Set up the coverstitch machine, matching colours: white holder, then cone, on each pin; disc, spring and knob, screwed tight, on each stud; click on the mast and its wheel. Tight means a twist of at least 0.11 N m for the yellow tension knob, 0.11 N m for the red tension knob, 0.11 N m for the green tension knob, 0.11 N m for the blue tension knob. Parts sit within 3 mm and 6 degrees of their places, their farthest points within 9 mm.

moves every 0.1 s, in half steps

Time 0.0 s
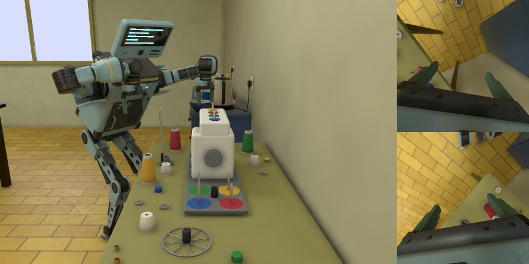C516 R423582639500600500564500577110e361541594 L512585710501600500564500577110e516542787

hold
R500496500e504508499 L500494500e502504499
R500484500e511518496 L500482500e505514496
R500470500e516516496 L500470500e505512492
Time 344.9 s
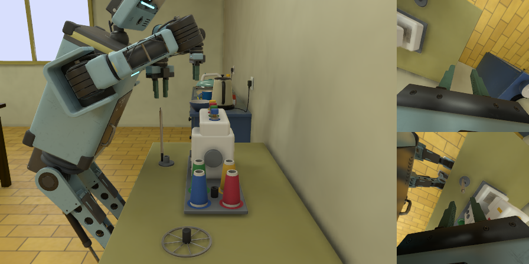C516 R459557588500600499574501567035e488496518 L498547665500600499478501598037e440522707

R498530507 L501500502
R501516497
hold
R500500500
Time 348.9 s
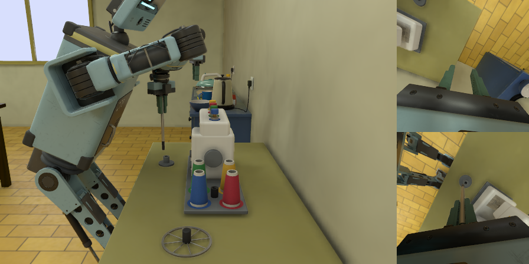C516 R462571582500600501569500572011e492502514 L498547666500600500478500598037e440522707

R535460410500480500500
R537466405498480501500e495490389
R537472405498482501500
R538474407497482499500
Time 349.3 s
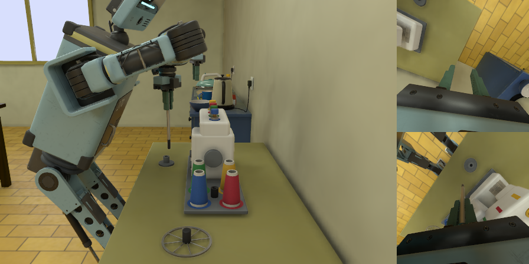C516 R469564564500600501559499580011e491501489 L498547665500600500478500598037e439522707

R539478404497480499500
R539478404500480500500
R541478404500482500500
R542478406500482500500e453516400
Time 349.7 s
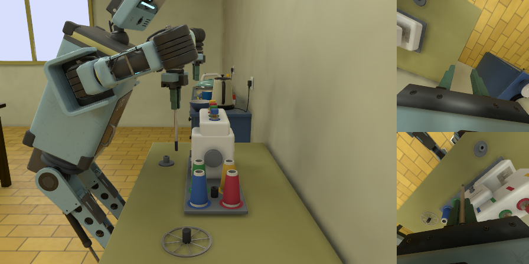C516 R479559541500600501546499589011e484505465 L498547665500600500478500598037e439522707

R545478407498480501500e448512412
R549478407498480501500
R554478410498482501500
R557478413499482498500
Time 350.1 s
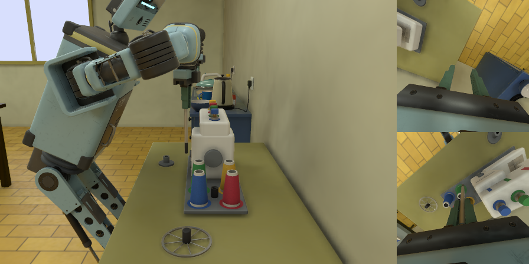C516 R489555523499600501534499594011e473509447 L498547665500600500478500598037e439522707

R564478419499480498500
R572482424499480498500
R576502436497480499500e486512484
R576526446497480499500
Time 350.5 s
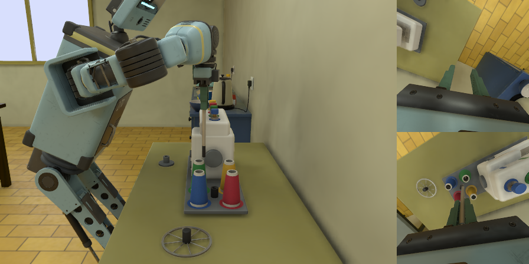C516 R506553505500600501518499598011e467513440 L498547665500600500478500598037e439522707

R559556463500482500500
R537580478500482500500
R518584491499484498500
R506570498499488498500
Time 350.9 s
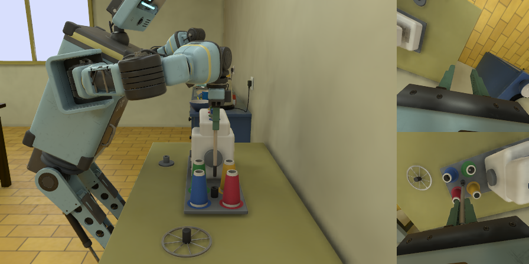C516 R513567501500600501507499600011e467521438 L498547665500600500478500598037e440522707

R500548500
R500530500500498500500e500506500
R501514502
hold
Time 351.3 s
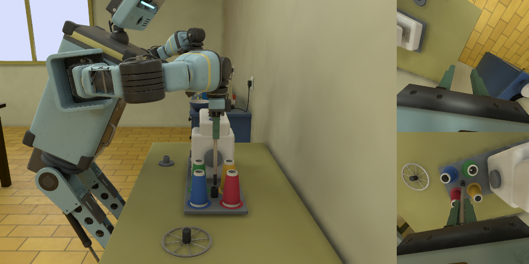C516 R513574501500600501504499600011e467523438 L498547665500600500478500598037e439522707

hold
hold
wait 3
R497504499
R497510499
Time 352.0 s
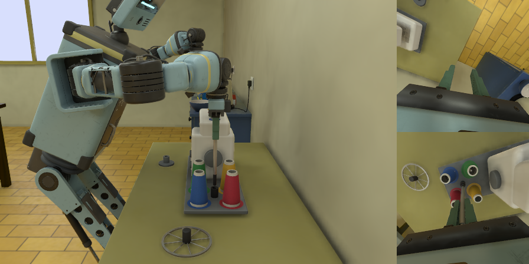C516 R513575501500600501504499600011e467523438 L498547666500600500478500598037e439522707

R500516500
R500518500
R500524500
R500532500
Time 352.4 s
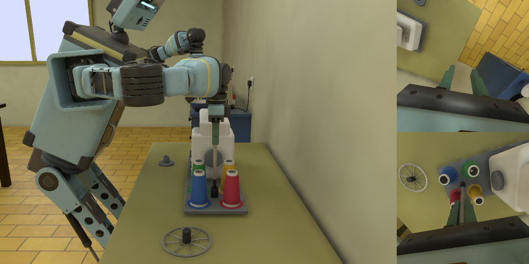C516 R513580501500600501504499600011e467525438 L498547666500600500478500598037e439522707

R500534500
R500528500
R497516499
hold
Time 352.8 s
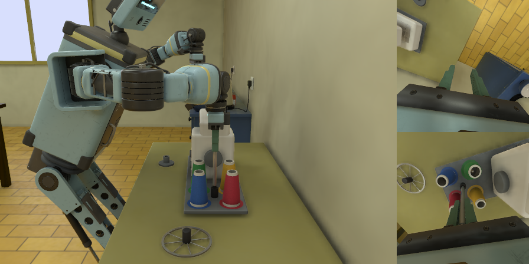C516 R513585501500600501504499600011e467528437 L498547665500600500478500598037e439522707

R500500500
hold
R500502500
R500506500
R500514500
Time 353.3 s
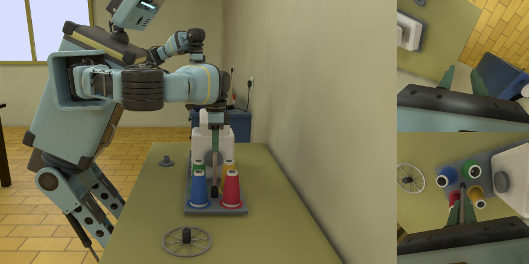C516 R513585501500600501504499600011e467528438 L498547666500600500478500598037e439522707

R500520500
R499526498
R499532498
R499538498
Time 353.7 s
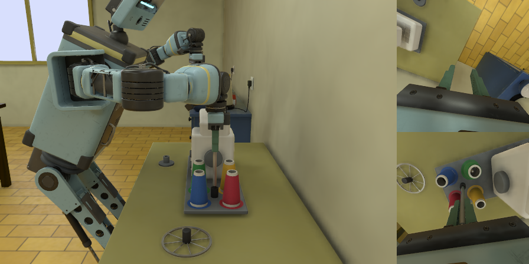C516 R513585501500600500504500600011e467528438 L498547666500600500478500598037e439522707

R499544498
R499550498
hold
hold
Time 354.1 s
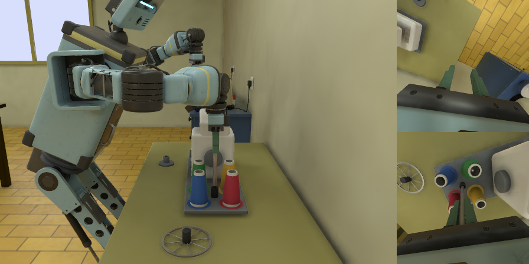C516 R514586501502600501504499600011e467529438 L497547666500600500478500598037e439522707

hold
R495530498
R495520498
R496508500
R496498500e500490500
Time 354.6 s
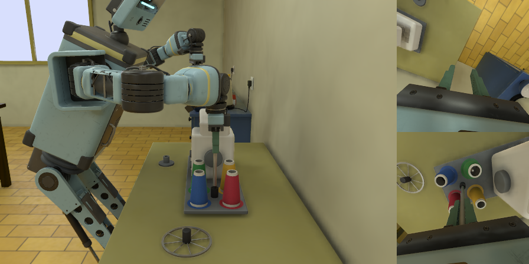C516 R514586501502600501504499600011e467529438 L498547666500600500478500598037e439522707

R496496500
hold
hold
hold
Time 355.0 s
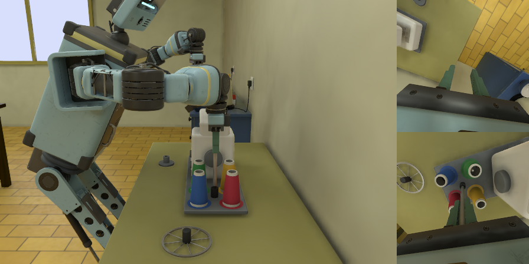C516 R514586501501600501504499600011e467528437 L498547665500600500478500598037e439522707

R496496500501498502519
hold
hold
hold
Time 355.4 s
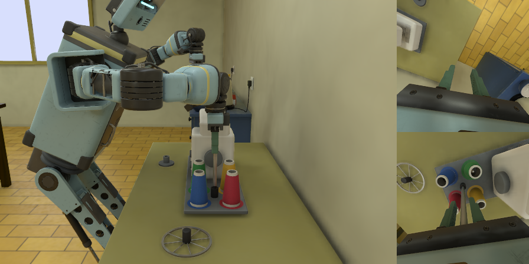C516 R513585501501600501503499600030e467527437 L498547665500600500478500598037e439522707

R500498500
R500480500
R500458500
R503434501
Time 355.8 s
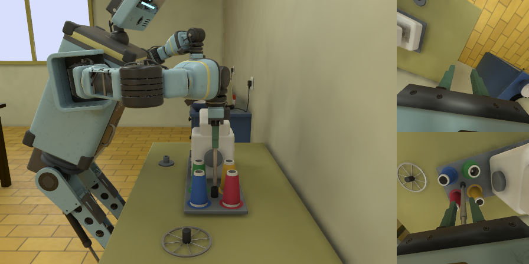C516 R513579501501600501503499600030e467526437 L498547665500600500478500598037e439522707

R501418497499502503510
R497414486499504503500
R488428468500504500500
R478474440500506500500
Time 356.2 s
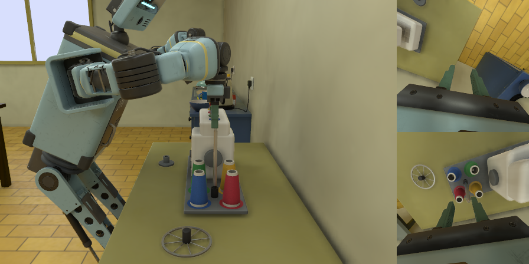C516 R511563496501600501506499600040e464520436 L498547666500600500478500598037e439522707

R468524418500510500500e431512453
R467552410500510500500
R467558412500510500500
R466562414500510500500
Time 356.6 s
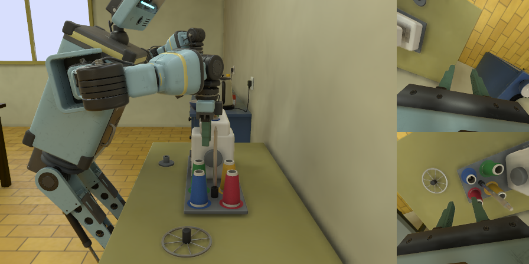C516 R504573476500600501513499599040e448525426 L498547665500600500478500598037e439522707

R467562416500510500500
R470566417498508501500
R470568419498508501500
R472570423500510500500
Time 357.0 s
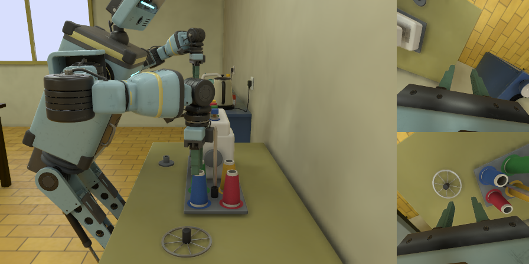C516 R498588459500600501520499598040e432530420 L498547665500600500478500598037e439522707

R470574426500510500500
R474580431500510500500
R479582442500510500500
R485578461497508499500
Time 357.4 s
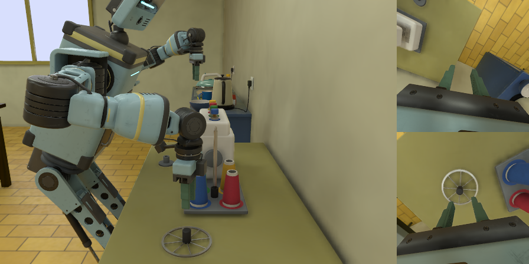C516 R493606445500600501528499596040e422532419 L498547665500600500478500598037e439522707

R490568478497506499500
R495548493
R499532498
R500516500
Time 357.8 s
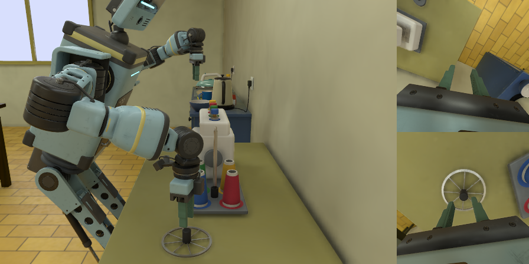C516 R492615443501600500530500596040e423533419 L498547665500600500478500598037e439522707

hold
hold
hold
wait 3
R501518504
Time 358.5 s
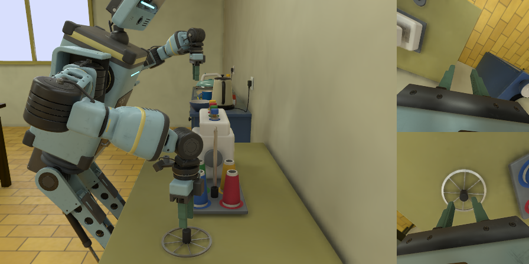C516 R492616443501600500530500596040e423533419 L498547665500600500478500598037e439522707

R502536506
R501548502
R500550500
R500540500
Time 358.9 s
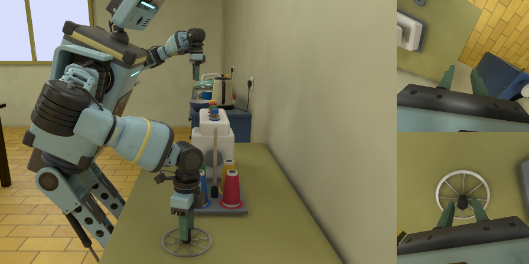C516 R493626444501600500530500595040e427535420 L498547665500600500478500598037e439522707

R500528500
R500514500
R500504500
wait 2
R500500500500500500460
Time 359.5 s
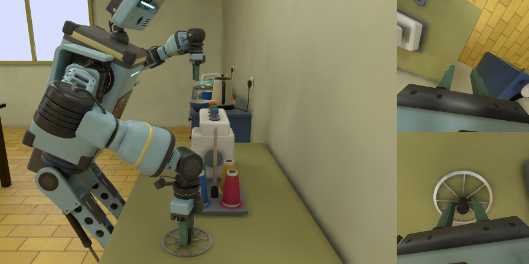C516 R493629444501600500530500595040e428536420 L498547665500600500478500598037e439522707

hold
hold
hold
hold
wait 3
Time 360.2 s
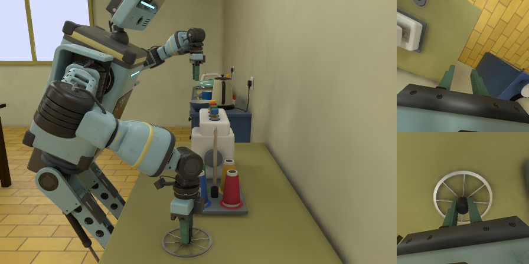C516 R493629444501600500530500595023e428536420 L498547665500600500478500598037e439522707

R500480500
R500458500
R501438502502498499500
R501422504501494502500
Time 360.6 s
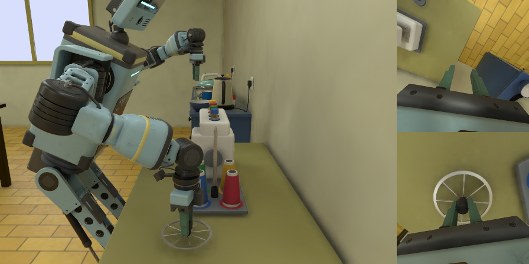C516 R493621444501600500529499596023e425534419 L498547665500600500478500598037e439522707

R505408507501492502500
R506402511500494500500
R506398517500494500500
R508398523501492502500
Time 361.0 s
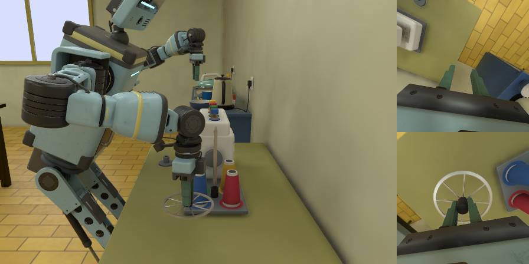C516 R493599446501600501524499597023e421531419 L498547665500600500478500598037e439522707

R513402529501492502500
R516406537500494500500
R519410546500494500500
R523414556500492500500
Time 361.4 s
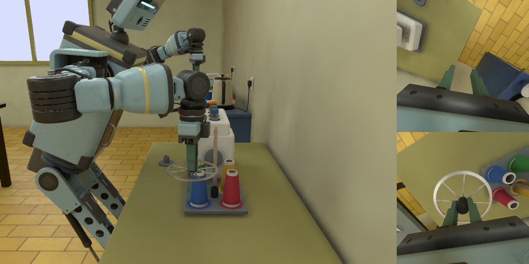C516 R496578454501600501518499598023e426529419 L498547665500600500478500598037e439522707

R526424565501492502500 L500500500
R530434574500494500500
R532444582500494500500
R532454586500492500500
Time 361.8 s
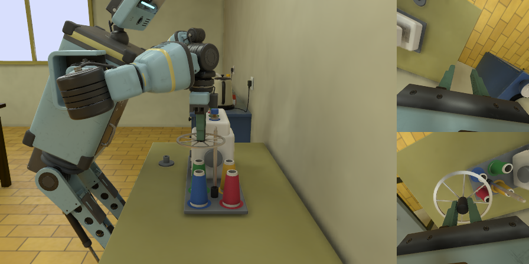C516 R502563470500600501513499599023e442527423 L498547665500600500478500598037e439522707

R533458590500492500500
R534464592500492500500
R536472591502494499500e567438543
R533482588502494499500e555428546
